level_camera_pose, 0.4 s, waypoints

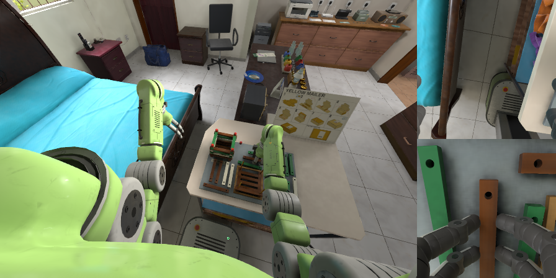R 291 753 385, 0 100 -1, -24 -1 -97, 13, tips 19 -13 146, 18 17 146, -18 15 146, -18 -14 146. L -213 567 443, 0 100 0, 100 0 -9, 126, tips 18 74 147, 18 -74 147, -18 -74 147, -18 74 147. Base. Camera 781, 0 81 58, 100 0 0
R573688346500600499476499403013t500500500i500500500m500500500r500500500 L447642361500600500600500491126t500500500i500500500m500500500r500500500 B500500500

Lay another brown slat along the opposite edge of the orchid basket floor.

R571673343499600500475500403000t500512495i500482493m500481492r500519492
